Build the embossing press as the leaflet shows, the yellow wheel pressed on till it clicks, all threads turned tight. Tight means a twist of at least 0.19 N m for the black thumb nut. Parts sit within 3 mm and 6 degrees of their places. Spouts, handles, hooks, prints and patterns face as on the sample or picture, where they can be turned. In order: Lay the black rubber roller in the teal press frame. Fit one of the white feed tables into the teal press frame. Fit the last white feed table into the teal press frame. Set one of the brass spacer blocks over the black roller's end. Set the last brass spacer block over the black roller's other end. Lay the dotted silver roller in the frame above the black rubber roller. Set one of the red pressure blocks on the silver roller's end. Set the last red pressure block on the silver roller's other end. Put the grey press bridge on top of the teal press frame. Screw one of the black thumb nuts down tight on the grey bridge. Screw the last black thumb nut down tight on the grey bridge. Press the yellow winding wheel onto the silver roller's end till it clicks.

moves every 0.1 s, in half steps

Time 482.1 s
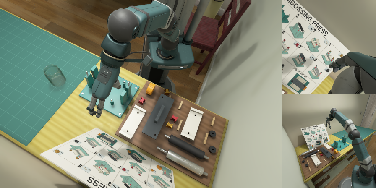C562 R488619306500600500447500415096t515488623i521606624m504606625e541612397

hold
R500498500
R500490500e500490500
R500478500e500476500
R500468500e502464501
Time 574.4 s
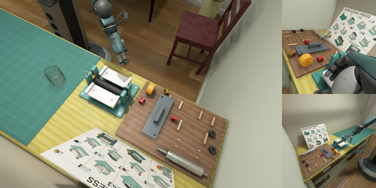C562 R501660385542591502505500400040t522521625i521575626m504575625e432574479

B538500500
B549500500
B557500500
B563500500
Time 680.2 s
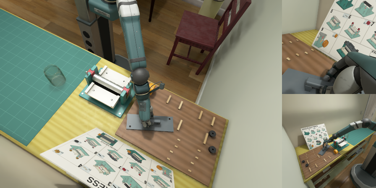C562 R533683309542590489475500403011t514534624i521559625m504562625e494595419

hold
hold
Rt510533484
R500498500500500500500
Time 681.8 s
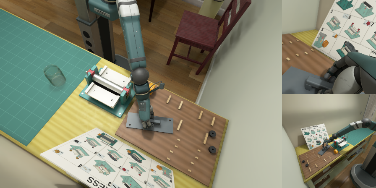C562 R533683309542590489475500403025t515526624i521566625m504567625e494595419

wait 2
R502500501502496504500
R502498501502490510500
R503496500503484515500
R503498500503480518500
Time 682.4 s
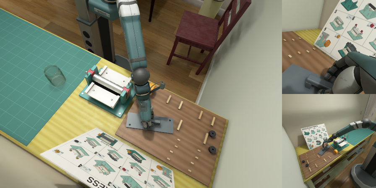C562 R533683310537593493481500402025t515527624i521566625m504567625e495596418

R503500500503480518500
R503500500503482518500
R500500500504484514500
R500500500502490510500
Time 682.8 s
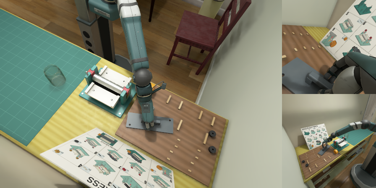C562 R533683310526597499495500400025t515527624i521566625m504567625e495599418

hold
hold
Rt500501500m500499500
R501500498500506494500t500505500i500497500m500495500
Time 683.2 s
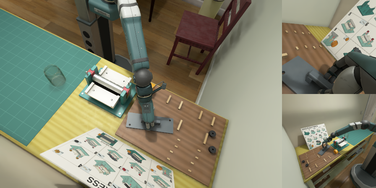C562 R533683310524597500496501400025t515527624i521566625m504567625e495599417

R501500498498512490500
R500500500499512489500t500505500i500497500m500495500
R497500500498512490500t500505500i500496500m500495500
Rt500504500m500501500
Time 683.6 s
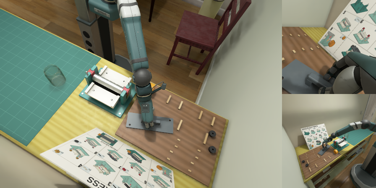C562 R533683309531595496488500401015t515532625i521563625m504562626e495598418

Rt500499500i500496501m500501500
R500502500t500506498i500498499m500497499
Rt502517494i500491496m500492497
Rt503528489i499484493m501489496
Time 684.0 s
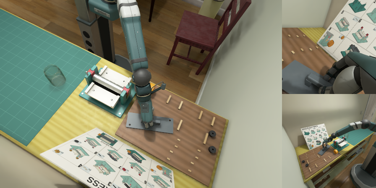C562 R533683309532595496487500401013t515533624i521561625m504561625e495598418

Rt503530487i499482493m501489496
hold
Rm500489495
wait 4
R500502500
hold
hold
R500496500
R500488500
R500476500
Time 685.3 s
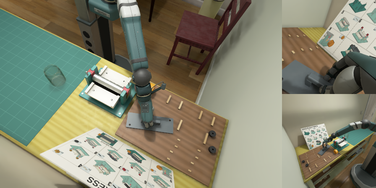C562 R533683309532595496488500401011t515535624i520560625m504561625e495597418

R500462500
R500458500
R499460502
R499474502
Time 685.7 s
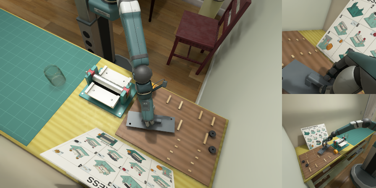C562 R534677309532595496487500401011t515535624i520560625m504561625e495594419

hold
hold
hold
hold
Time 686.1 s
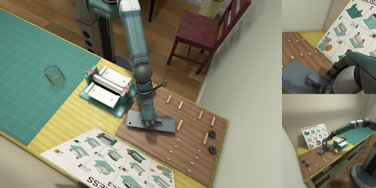C562 R534676309532595496487500401011t515535624i520560625m504561625e495594419

hold
R499490502
hold
hold
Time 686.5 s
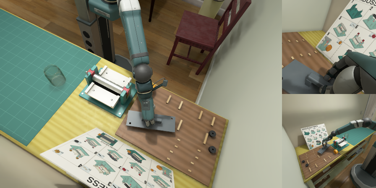C562 R534676309532595496487500401011t515535624i520560625m504561625e495593419

hold
R499484502
R499474502
R499456502
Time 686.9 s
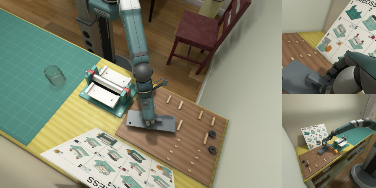C562 R534674309532595496487500401011t515535624i520560625m504561625e495592420

R496446505
R491428508500502500500
R483418514
R467410527500504500500
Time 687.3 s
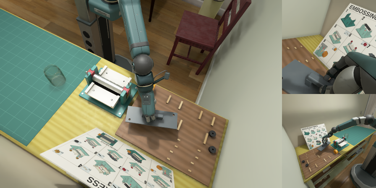C562 R532661311532595496487500401011t515535624i520560625m504561625e493585423

R451414539500506500500
R436426550500508500500
R427440558502508501500
R421458561502510501500
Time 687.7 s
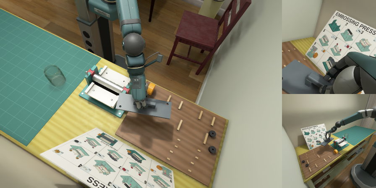C562 R520647320532595494482500402011t515535624i520560625m504561625e487569434

R419468565502510501500
R414478566502510501500
R414482566502512501500
R412490566502512501500
